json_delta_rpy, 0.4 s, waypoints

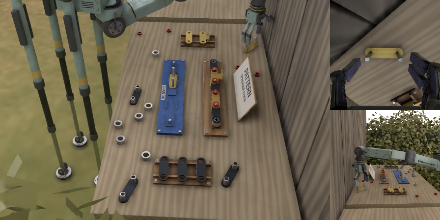R 871 179 67, 0 0 -100, -49 -87 0, 101. Base. Camera 805 -1522 1125, -15 72 -68, 98 21 -1

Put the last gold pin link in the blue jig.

{"arm": {"position": {"x": -0.7, "y": -0.2, "z": -29.4}, "rotation": {"roll": 0.1, "pitch": -0.2, "yaw": 0.0}}, "base": {"forward": -0.1, "left": -0.1, "turn_left": 0.0}}
